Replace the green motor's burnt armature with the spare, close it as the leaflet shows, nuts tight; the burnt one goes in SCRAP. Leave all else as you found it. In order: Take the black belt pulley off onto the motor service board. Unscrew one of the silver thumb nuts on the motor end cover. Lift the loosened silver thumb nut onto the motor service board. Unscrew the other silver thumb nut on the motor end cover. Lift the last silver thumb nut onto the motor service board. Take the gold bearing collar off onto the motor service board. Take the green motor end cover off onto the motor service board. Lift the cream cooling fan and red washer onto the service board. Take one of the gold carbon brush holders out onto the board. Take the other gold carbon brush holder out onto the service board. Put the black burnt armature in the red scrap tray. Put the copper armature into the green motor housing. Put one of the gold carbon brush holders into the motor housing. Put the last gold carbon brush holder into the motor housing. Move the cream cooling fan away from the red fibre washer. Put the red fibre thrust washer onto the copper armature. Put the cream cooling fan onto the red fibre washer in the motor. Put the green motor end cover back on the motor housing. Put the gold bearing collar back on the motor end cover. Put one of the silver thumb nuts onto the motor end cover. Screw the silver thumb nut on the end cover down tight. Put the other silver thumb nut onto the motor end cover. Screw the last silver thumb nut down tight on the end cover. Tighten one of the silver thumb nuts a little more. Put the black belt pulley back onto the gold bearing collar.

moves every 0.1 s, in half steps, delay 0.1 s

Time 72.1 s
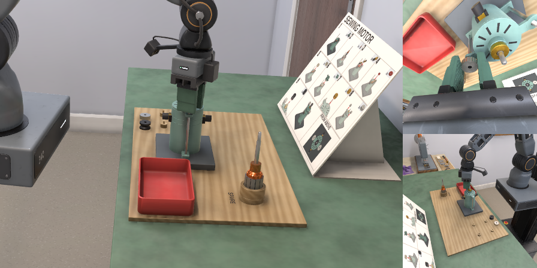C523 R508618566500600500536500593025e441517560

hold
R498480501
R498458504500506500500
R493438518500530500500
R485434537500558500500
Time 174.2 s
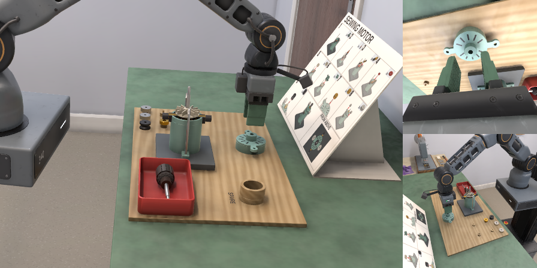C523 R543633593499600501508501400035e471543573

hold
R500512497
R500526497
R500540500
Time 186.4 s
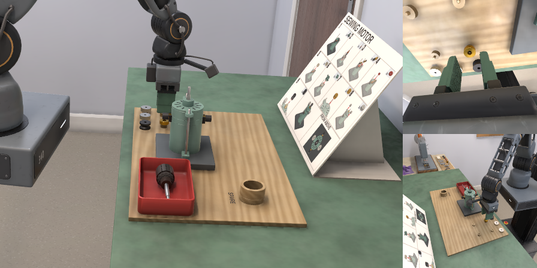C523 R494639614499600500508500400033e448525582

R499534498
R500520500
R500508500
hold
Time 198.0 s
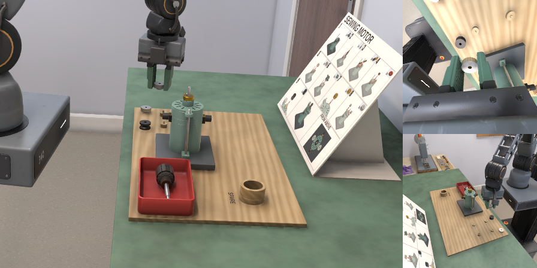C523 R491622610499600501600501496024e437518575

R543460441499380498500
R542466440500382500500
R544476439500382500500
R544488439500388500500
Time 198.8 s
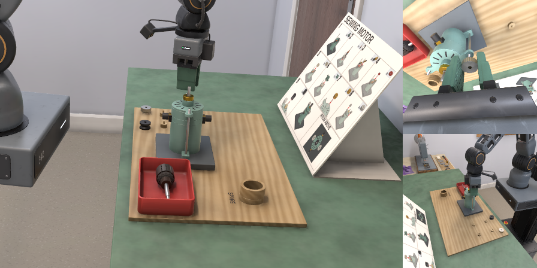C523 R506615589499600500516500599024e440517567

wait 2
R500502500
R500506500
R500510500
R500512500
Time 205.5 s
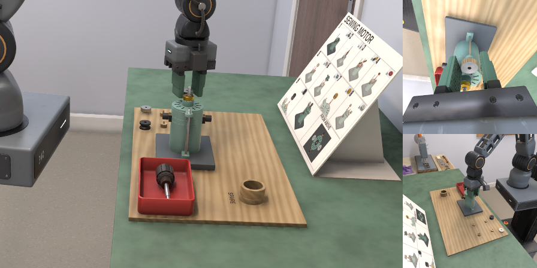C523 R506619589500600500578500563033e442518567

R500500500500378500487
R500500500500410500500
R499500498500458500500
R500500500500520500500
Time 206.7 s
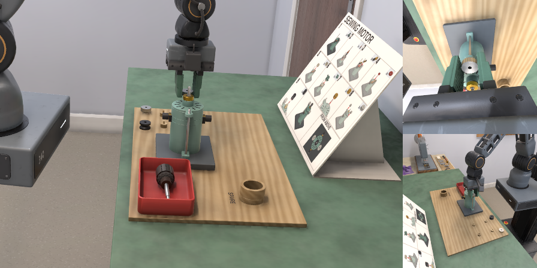C523 R506619589499600500600501505025e442518567

R500500500498620501500
R500500500500620500500
R500500500500622500500
R500500500498622501500
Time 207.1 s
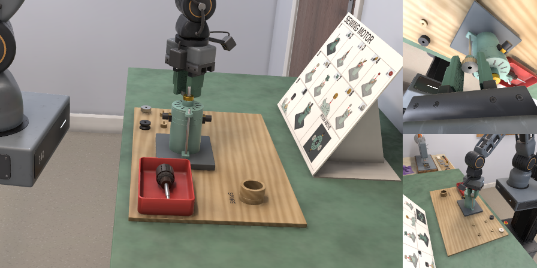C523 R506619589499600500557501418025e442518568

R500500500498620501500
R500500500499620498500
R500500500499622498500
R500500500498622501500
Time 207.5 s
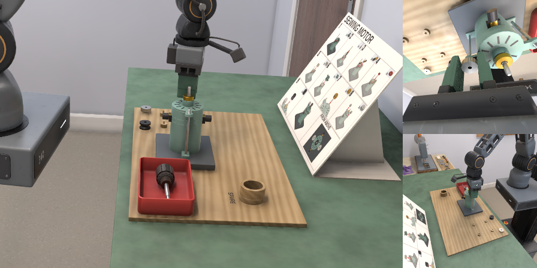C523 R506619589499600500483500401025e442518568

R500500500498622501500
R500500500498622501500
R500500500499620498500
R500500500499620498500
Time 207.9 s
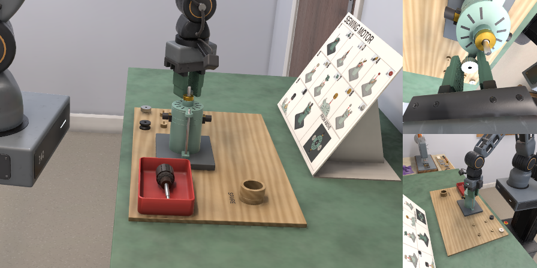C523 R506619589498600501407499463025e442518567

R500500500500620500500
R500500500500622500500
R500500500500620500510
R500500500500590500508
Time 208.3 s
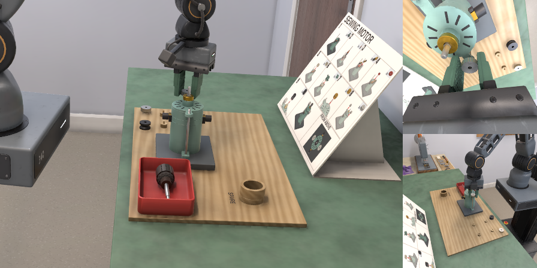C523 R506619589499600501413499549025e442518567

R500500500500544500500
hold
hold
hold
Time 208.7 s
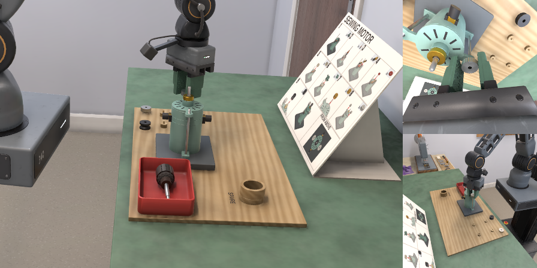C523 R506619589499600501431499573031e442518567

hold
hold
R500500500500450500500
R500500500500400500500
R500500500500380500500
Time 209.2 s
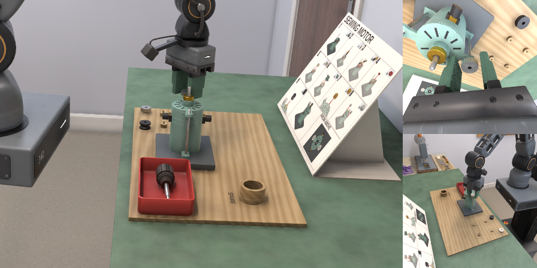C523 R506619589499600501422499563033e442518567

R500500500500380500500
R500500500500378500500
R500500500500378500500
R500500500501378502500
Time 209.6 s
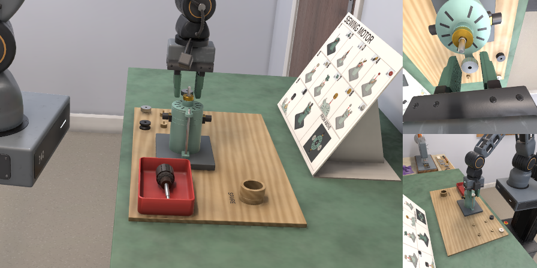C523 R506619589499600501402499479033e442518568

R500500500501380502500
R502500499500378500500
R500498500500380500500
R500498500500380500500
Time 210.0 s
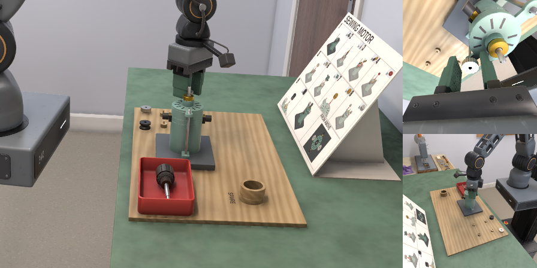C523 R506619589499600500456499410033e442518568

R500500500503378500500
R499500498501378502500
R499500498500378500500
R500500500500378500500
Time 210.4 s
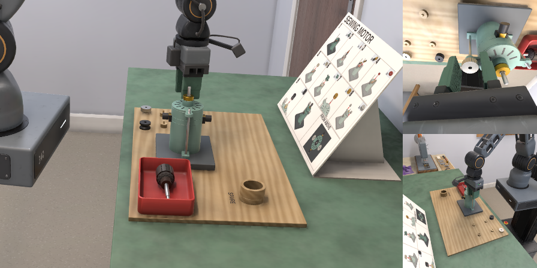C523 R506619589499600500542501409033e442518568

R500500500500380500500
R500500500500380500500
R500500500502378499500
R500500500501378502500
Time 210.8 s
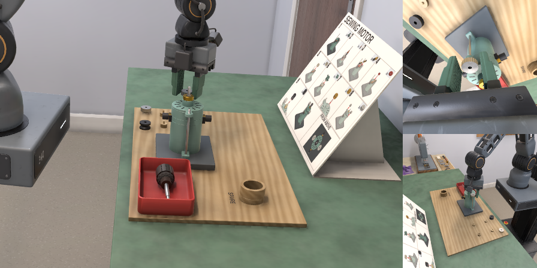C523 R506619589499600500599501487033e442518568

R502500499500378500500
R500500500500378500500
R500500500500380500500
R500500500501380502500
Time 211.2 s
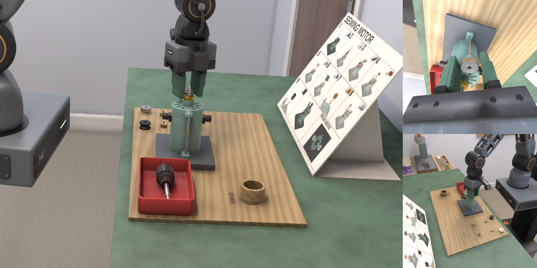C523 R506619589500600500579500561033e442518568

R500500500503388500487
R500500500502428499500
R500500500500482500500
R500500500500544500500
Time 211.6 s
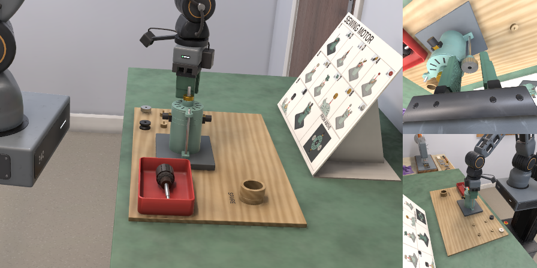C523 R506619589500600501516499599033e442518567

R500500500500594500500
R500500500500618500500
R500500500498620501500
R500500500498620501500
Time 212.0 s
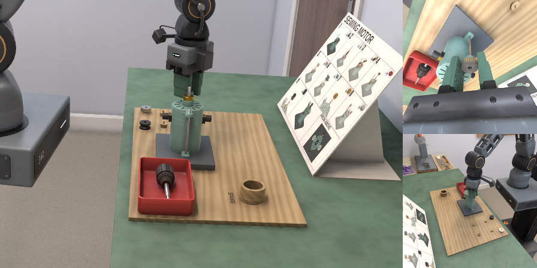C523 R506619589500600501566500575025e442518567

R500500500500622500500
R500500500500622500500
R500500500498622501500
R500500500498620501500
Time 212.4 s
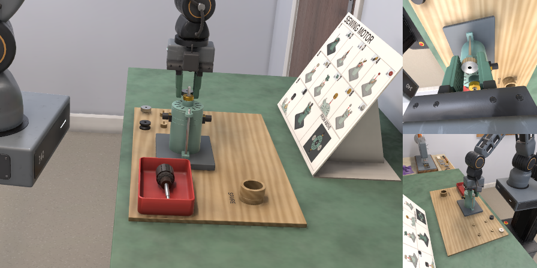C523 R506619589499600500600501495025e442518567

R500500500498622501500
R500500500500622500500
R500500500499622498500
R500500500499620498500
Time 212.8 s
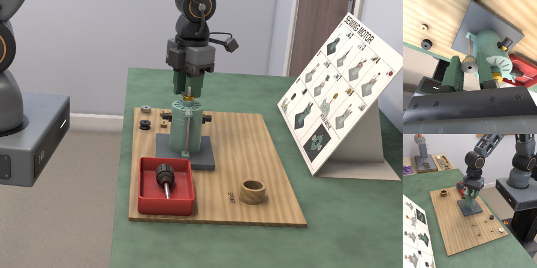C523 R506619589499600500559501419025e442518568

R500500500500622500500
R500500500500622500500
R500500500498622501500
R500500500498622501500
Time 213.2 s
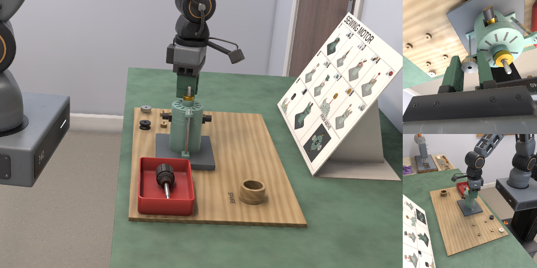C523 R506619589499600500474500403025e442518568

R500500500500622500500
R500500500500620500500
R500500500498622501500
R500500500498622501500
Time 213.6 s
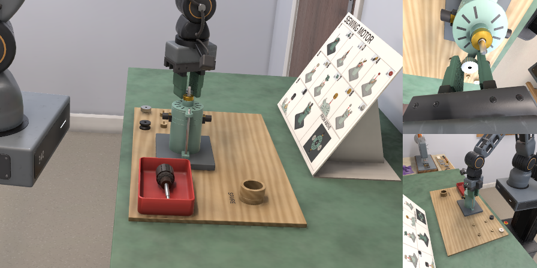C523 R506619589499600501408499460025e442518567

R500500500497620500500
R500500500499620498500
R500500500500612500510
R500500500500572500508
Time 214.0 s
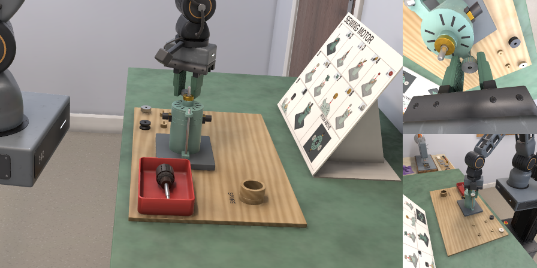C523 R506619589499600501411499546025e442518568

R500500500500520500500
R500500500500456500500
R500500500500406500500
R500500500500382500500
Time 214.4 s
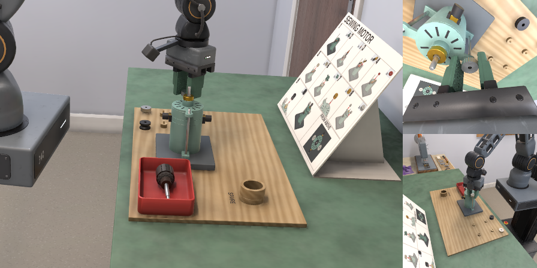C523 R506619589499600501416499554033e442518568

R500500500500378500500
R500498500501380502500
R500498500501378502500
R500500500502378499500
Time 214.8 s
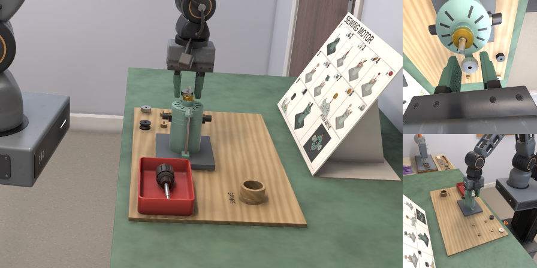C523 R506619589499600500402499479033e442518568

R500500500502378499500
R500500500500378500500
R502500499500380500500
R500500500500380500500
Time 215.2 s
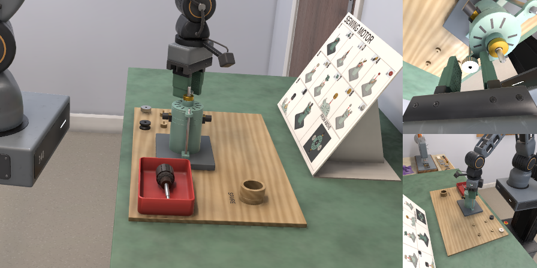C523 R506619589499600500456500410033e442518568

R499500498500380500500
R499500498500378500500
R500500500501378502500
R500500500501378502500
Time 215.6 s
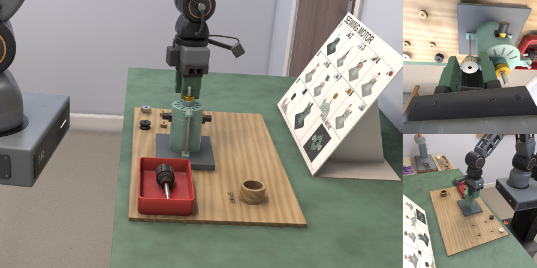C523 R506619589499600500542500409033e442518568

R500500500500380500500
R500500500500380500500
R500500500500378500500
R502500499500380500500
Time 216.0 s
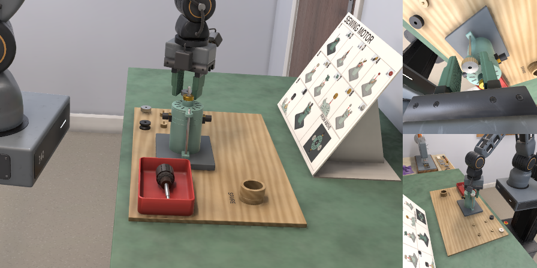C523 R506619589499600500597501477033e442518568

R500500500502378499500
R500500500502378499500
R500500500500380500500
R500500500500380500500
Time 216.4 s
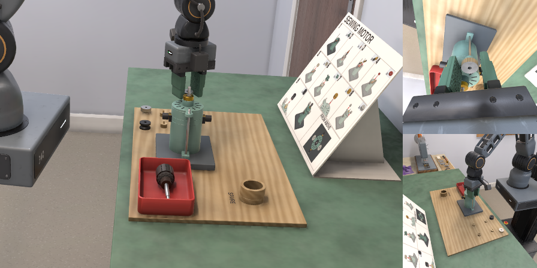C523 R506619589500600500579500561033e442518568

R500500500500388500487
R500500500500426500500
hold
hold
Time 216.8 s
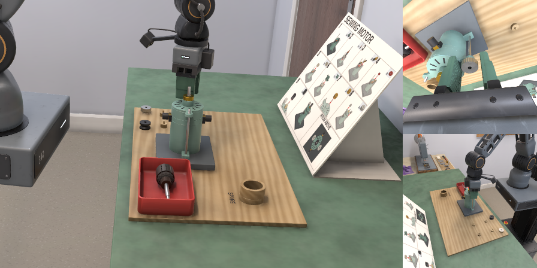C523 R506619589500600500514500599028e442518568

R500500500500500500500
hold
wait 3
R500500500500550500500
R500500500500600500500
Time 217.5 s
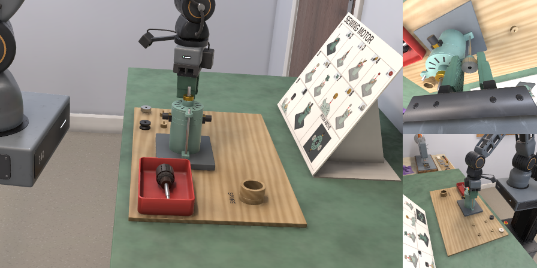C523 R506619589500600500518500598025e442518568

R500500500500620500500
R500500500500620500500
R500500500500622500500
R500500500500620500500
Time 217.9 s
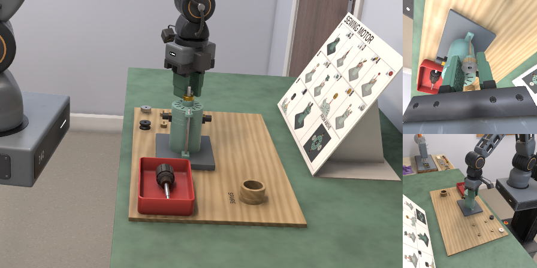C523 R506619589500600500587500550025e442518568

R500500500500622500500
R500500500498622501500
R500500500498622501500
R500500500500620500500
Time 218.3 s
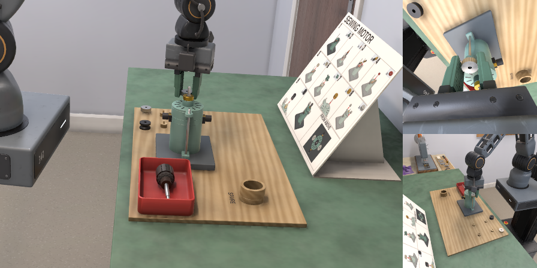C523 R506619589499600500596501474025e442518568

R500500500500622500500
R500500500500622500500
R500500500500622500500
R500500500498620501500
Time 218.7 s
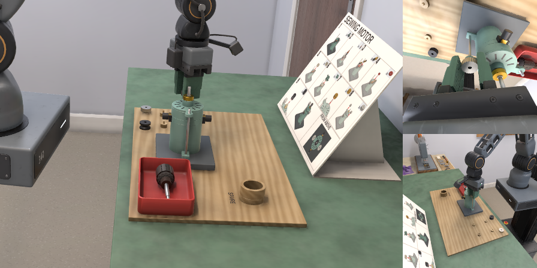C523 R506619589499600500540501408025e442518568

R500500500498622501500
R500500500497622500500
R500500500497622500500
R500500500500622500500
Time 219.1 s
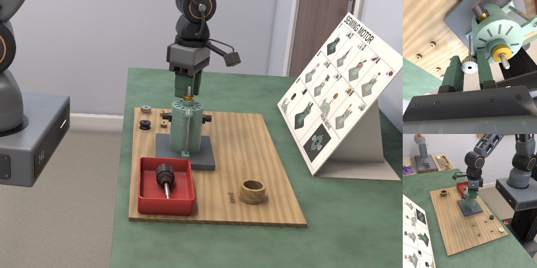C523 R506619589498600501453500412025e442518568

R500500500500620500500
R500500500500622500500
R500500500498622501500
R500500500498620501500
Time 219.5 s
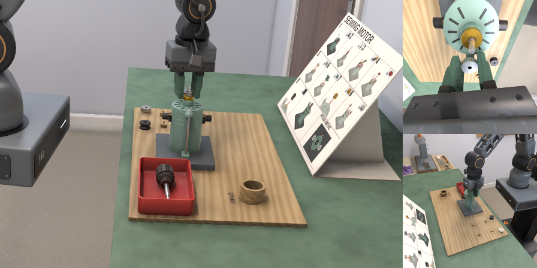C523 R506620589499600501402499482025e442518567

R500500500498622501500
R500500500500614500510
R500500500500572500508
R500500500500520500500
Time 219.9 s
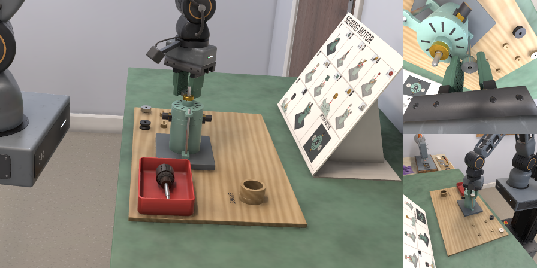C523 R506620589499600501427498569025e442518567

R500500500500458500500
R500500500500410500500
R500500500500390500500
R500500500500386500500
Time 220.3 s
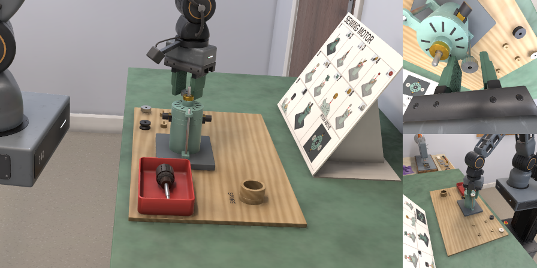C523 R506620589499600501411499546033e442518567

R500500500500386500500
R500500500500386500500
R500500500500386500500
R500498500501386502500
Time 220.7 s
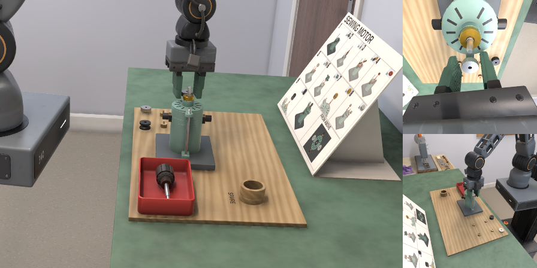C523 R506620589499600500406499465033e442518568

R500498500501384502500
R502500499500386500500
R499500498502386499500
R499500498501386502500
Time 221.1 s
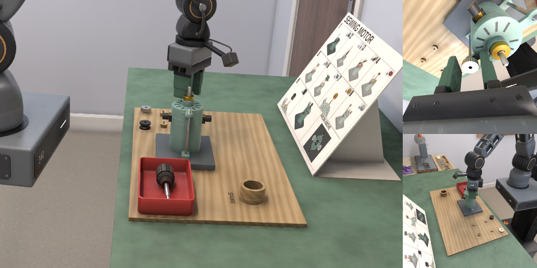C523 R506619589499600500475499403033e442518568

R500500500500386500500
R501500502500388500500
R500500500500386500500
R500500500500392500487
